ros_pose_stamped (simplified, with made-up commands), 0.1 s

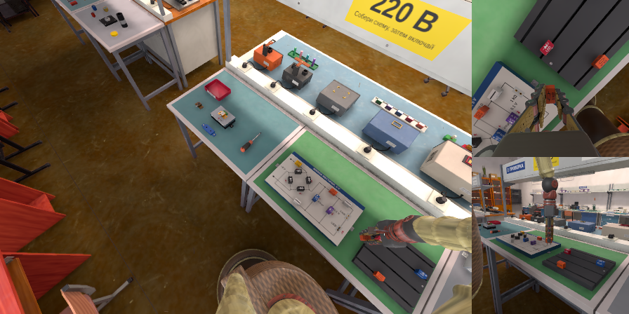R 533 -19 114, -1 -1 -100, -62 -78 1, 19. Base. Camera 15 243 1054, 26 37 -89, 82 -57 0
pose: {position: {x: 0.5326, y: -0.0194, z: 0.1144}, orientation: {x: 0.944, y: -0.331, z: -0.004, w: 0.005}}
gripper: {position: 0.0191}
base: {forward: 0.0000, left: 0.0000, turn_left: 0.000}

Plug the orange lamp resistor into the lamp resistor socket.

pose: {position: {x: 0.5448, y: 0.0043, z: 0.1147}, orientation: {x: 0.969, y: -0.247, z: -0.003, w: 0.001}}
gripper: {position: 0.0003}
base: {forward: 0.0000, left: 0.0001, turn_left: 0.000}
